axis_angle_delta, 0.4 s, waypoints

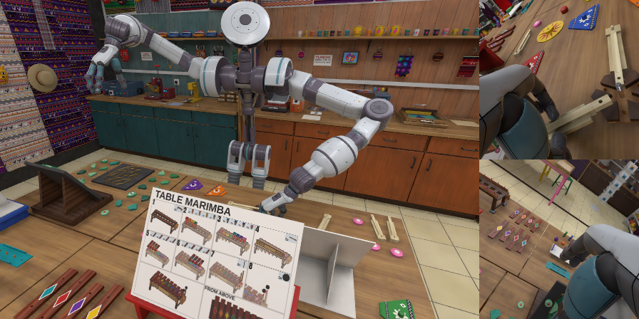R 558 -412 1378, 0 0 -100, 100 0 0, 119, tips 21 -14 152, 30 130 154, 6 130 155. L 487 304 823, 0 0 -100, -55 84 1, 11, tips 25 -36 133, 26 -79 135, 8 -55 79. Base. Camera 1330 491 1536, -84 -34 -43, -37 93 1

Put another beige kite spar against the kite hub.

right position: 0.0 0.0 -0.1; thumb: 0.0 0.0 0.0
left position: -0.1 -0.1 -0.2; rotation: 0.21 -0.15 0.97 1.1; gripper: 0.0; thumb: 0.0 -0.8 -0.2; index: 0.1 0.7 -0.3; middle: 0.0 0.0 0.0
base: 0.0 0.0 0.0
